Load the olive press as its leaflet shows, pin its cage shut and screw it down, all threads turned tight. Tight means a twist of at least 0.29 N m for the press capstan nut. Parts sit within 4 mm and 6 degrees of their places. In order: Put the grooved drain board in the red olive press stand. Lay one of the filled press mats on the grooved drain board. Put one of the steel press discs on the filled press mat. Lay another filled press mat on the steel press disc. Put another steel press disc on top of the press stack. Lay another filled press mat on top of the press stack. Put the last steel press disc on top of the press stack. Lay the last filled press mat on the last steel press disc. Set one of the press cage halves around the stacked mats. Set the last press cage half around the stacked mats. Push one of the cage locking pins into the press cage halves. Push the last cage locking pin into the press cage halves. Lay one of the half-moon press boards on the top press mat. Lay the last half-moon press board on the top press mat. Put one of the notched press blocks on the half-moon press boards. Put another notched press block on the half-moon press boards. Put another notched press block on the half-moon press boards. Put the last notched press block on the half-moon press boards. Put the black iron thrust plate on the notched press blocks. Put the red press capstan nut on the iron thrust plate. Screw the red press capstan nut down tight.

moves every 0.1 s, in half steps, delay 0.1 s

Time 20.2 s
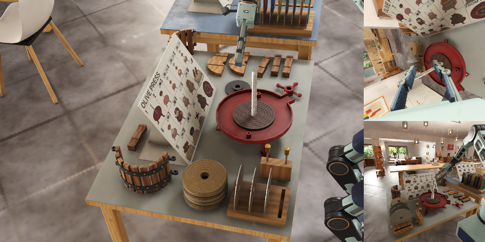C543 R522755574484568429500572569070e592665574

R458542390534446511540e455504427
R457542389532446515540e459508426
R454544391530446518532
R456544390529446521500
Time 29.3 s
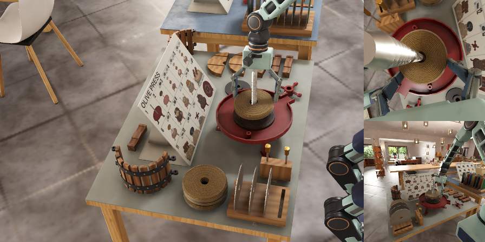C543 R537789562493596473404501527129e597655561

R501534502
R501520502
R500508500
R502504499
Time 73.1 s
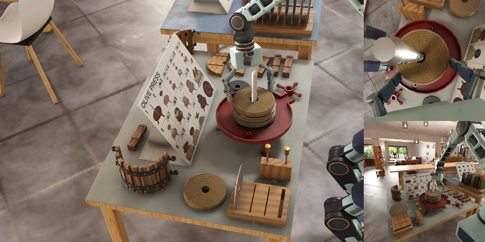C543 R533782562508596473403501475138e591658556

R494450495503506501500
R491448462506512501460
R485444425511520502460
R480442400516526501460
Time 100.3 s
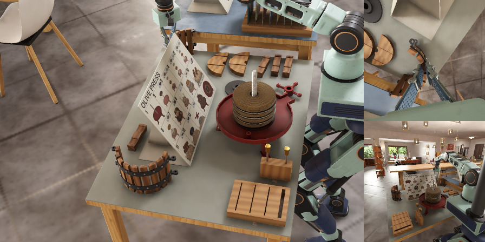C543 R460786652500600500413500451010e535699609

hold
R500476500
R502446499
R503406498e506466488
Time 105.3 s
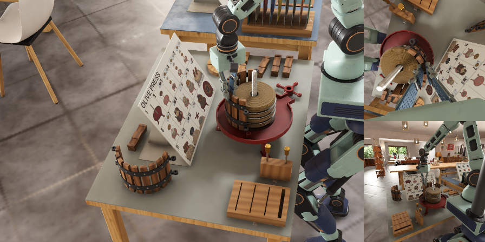C543 R515762546502600502409503458010e583641563

R510510498
R504504499
hold
R500498500
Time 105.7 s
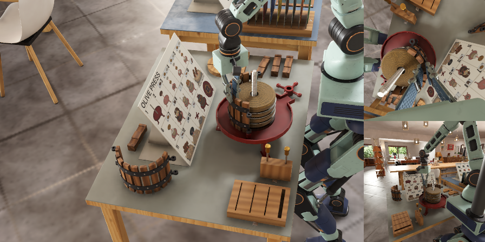C543 R516764545503600502409503458010e583641563

hold
hold
R500500500500500500521
hold
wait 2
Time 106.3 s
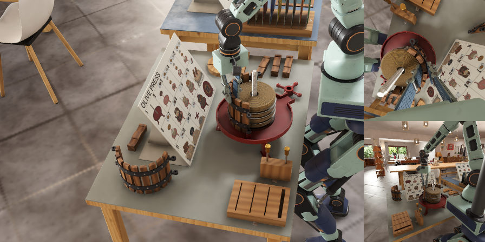C543 R516764545502600502409503458030e583641563

hold
hold
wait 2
R500476500
R499454498500502500500
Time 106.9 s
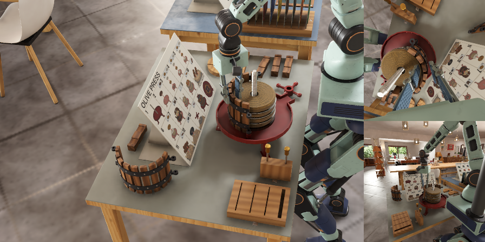C543 R516762545503600502409503458032e584640563

R489446491498510501500
R470452477497520500508
R440456456496538498500
R418466438493554497500
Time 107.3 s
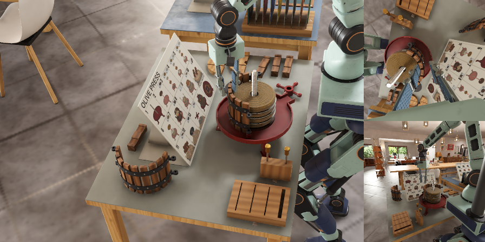C543 R510751540503600500404503473039e583641562

R403478424490564500500
R399492422490568502500
R397506419491570504500e429544455
R396518421490568507500e433548449
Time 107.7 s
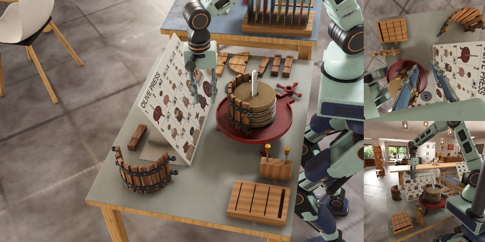C543 R488749524501600492403503522040e567649554

R398530420490566507500
R398540425491566509500
R401550425492564510500
R409558429492560510500
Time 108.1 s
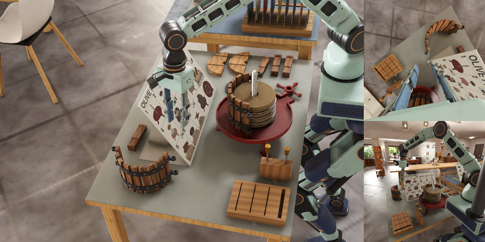C543 R467757507492599489425501566040e552663543

R415568435495556511500
R424570444495550511500
R444562459496536508500
R467544477497520507500
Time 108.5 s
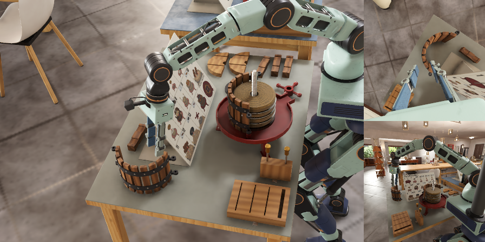C543 R451771495484598491453500588040e543680532

R484522491
R496508498500502503500
hold
R500500500
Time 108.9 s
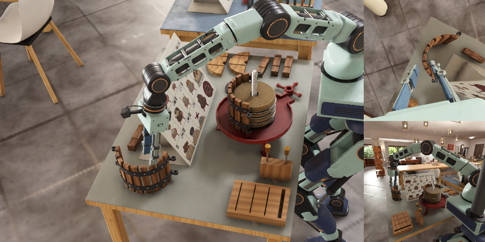C543 R450774494482598491456500590040e542683531

hold
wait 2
R500514500
R498530501
R498542501499502498500
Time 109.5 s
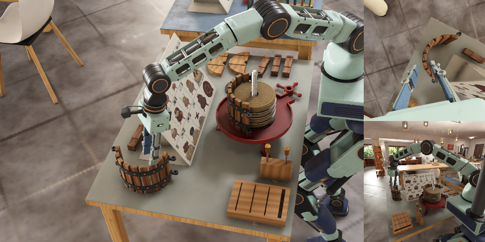C543 R450776494482598491456500590040e541684531

R498542501
R499536498498500501500
R500528500
R500514500
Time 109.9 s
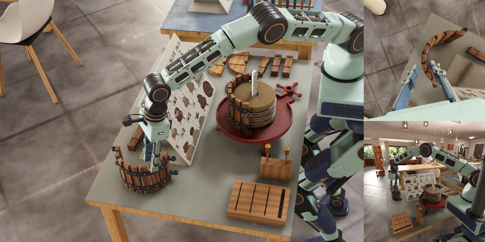C543 R449784494482598490456501590040e540687531

hold
R500500500
R500500500500500500460
hold
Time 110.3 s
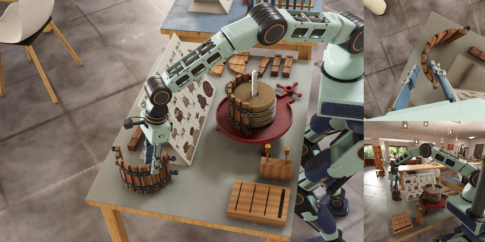C543 R449785494482598490456501590037e540687530

hold
hold
hold
hold
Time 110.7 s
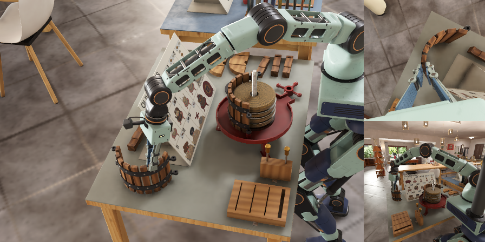C543 R449785494482598490456501590010e540687531

hold
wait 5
R502478499
R502452499
R500416500
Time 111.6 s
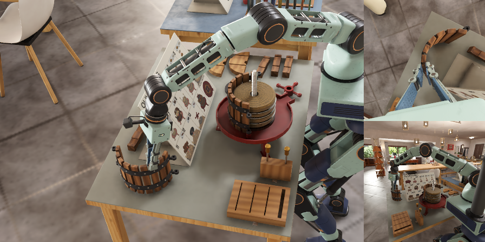C543 R450781494482598490456501590010e540685531

R498392501
R498380501
R500380500
R500380500
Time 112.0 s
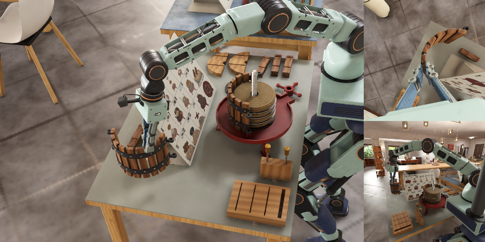C543 R449757494483598490456501590010e543679533

R500382500
R500386500
R499390498
R499414498
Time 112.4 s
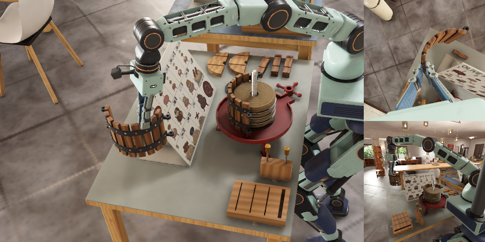C543 R450732494482598490456501590010e541680535

R499446498e464566498
R500472500e460578499
R502488499e476552500
R500496500e493518500
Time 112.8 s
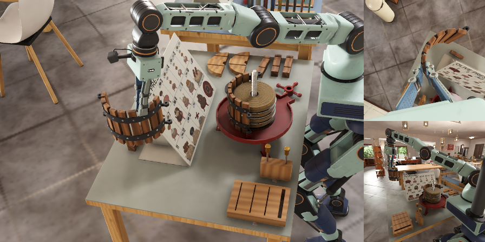C543 R450725494482598490456501590010e535693535

Re500504500
R500498500501500502500
R500498500
hold
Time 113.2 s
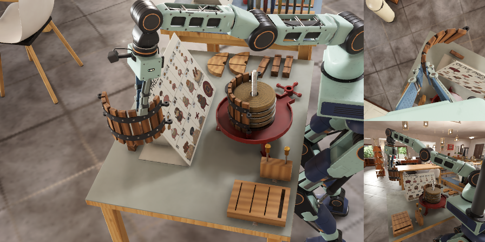C543 R450725494482598490456501590010e534695535

hold
R500494497e523452498
R509494496501496502500e554400497
R522494499
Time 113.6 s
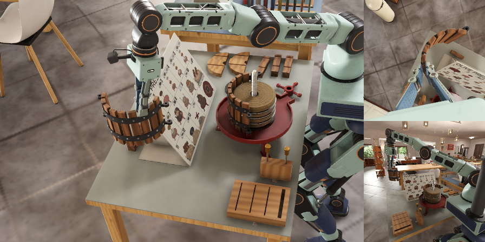C543 R451725493483598490455501589010e539685534

R523496501501496504500
R526498502501494502500
R545496498501486502500
R564496494501474502500
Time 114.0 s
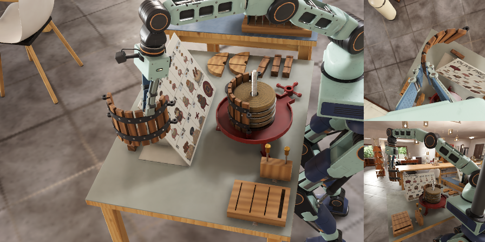C543 R457725493482598489449500586010e550669535

R589490494501460502500
R602488492503446500500
R612488492503438500500
R612488492502438499500
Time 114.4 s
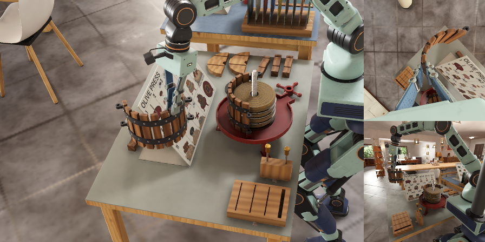C543 R478724491486597483421499561010e567652542

R607488493502440499500
R599490492502444499500
R579492494503458500500
R549494497503472500500
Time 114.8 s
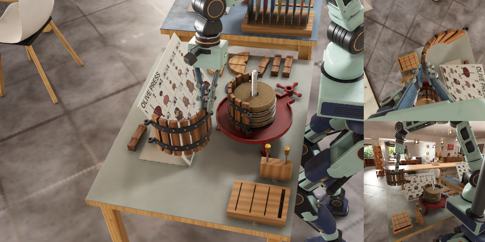C543 R499722490493598480403498525010e579644549

R523496498500486500500
hold
R500496500
hold
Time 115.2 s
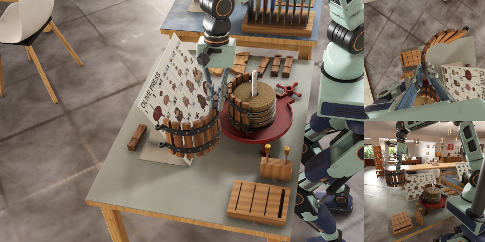C543 R502722490495598480402499519010e581643550

B499500500
B492496500
B481489500
B468481500
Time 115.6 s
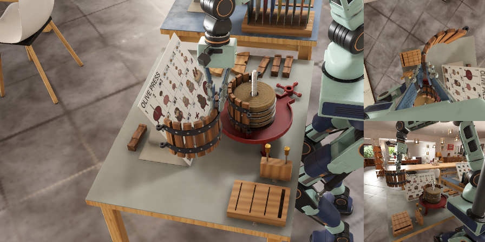C543 R506722491495598480402499519010e584643551

B458476501
B452473501
B451471500
B454473500
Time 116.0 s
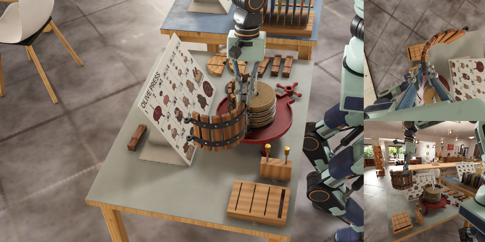C543 R528722496495598480402499519010e607643557

B462478501
B473485501
B486492500
B497495499
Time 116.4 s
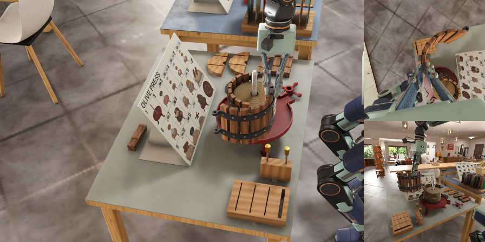C543 R543721500494598480402498519010e621643560

B501492500
B501484500
B500476500
B500471500
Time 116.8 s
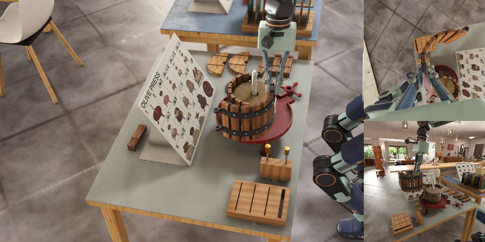C543 R543722504495598480402499519010e621643564

B500470500
B500472500
B499476500
B499484500
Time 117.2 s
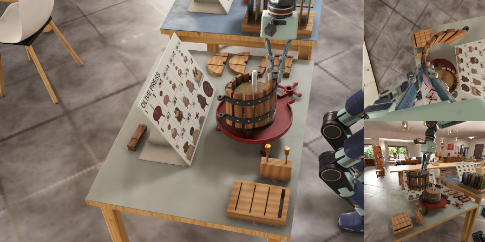C543 R547722518495598479402499519010e625643578

B500493500
hold
hold
hold
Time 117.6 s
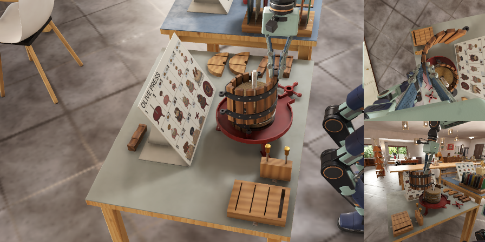C543 R547722519495598480402499519010e626643580

hold
hold
R508482514498488501500
R517468535498474501500
R527464564500460503500
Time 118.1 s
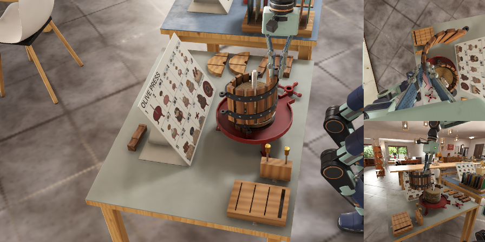C543 R548720521496598479401499513010e627642582

R539470587500446503500
R545486603500440503500
R547508606498446501500
R544540598500460500500
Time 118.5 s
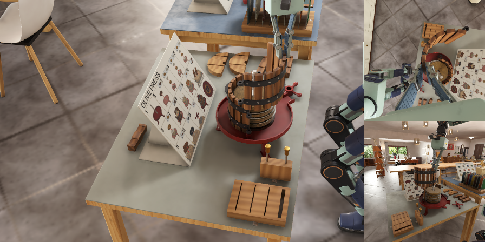C543 R556715541503597477404497473010e636638591

R537568584501476502500
R528592561503490500500
R520608542
R511614526
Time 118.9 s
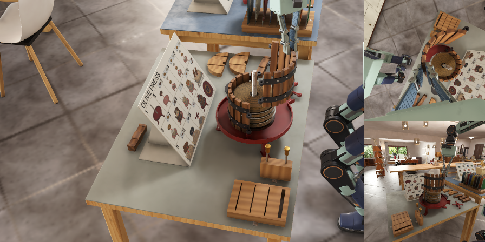C543 R564732557506597478409497459010e640637594

R506610515
R503584508
R502554503
R500522500
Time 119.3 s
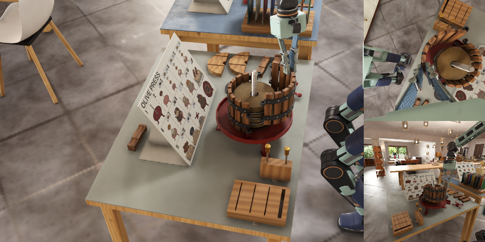C543 R565754560507597479409497459010e633639593

R500504500
hold
hold
hold
R491512504497498500500
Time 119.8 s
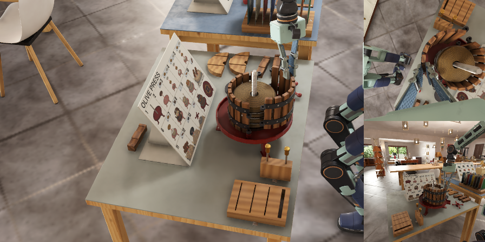C543 R565756560507598479409497459010e632639593

R482526505494498499500
R477530506
R480524507
R486518505
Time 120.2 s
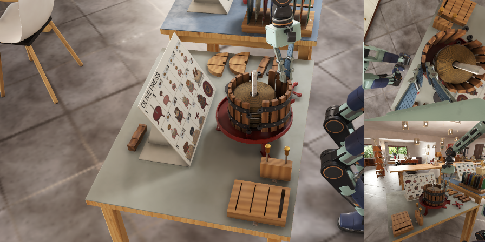C543 R561761561508597477409498458010e625642592

R486514505
R486506505
R485502506
R482502505
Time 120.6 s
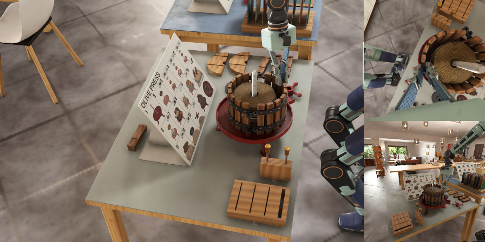C543 R558763562508597477409498458010e622643592

R482502505
R483502504
R486502505
hold
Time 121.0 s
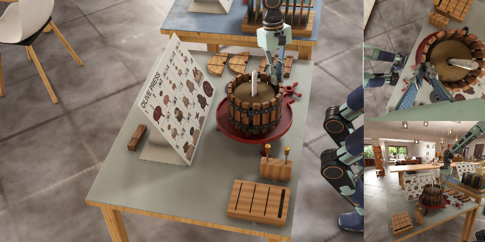C543 R555763563508597477409497458010e619644592

hold
R500502500498500501500
hold
hold
R500498500
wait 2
R500498500
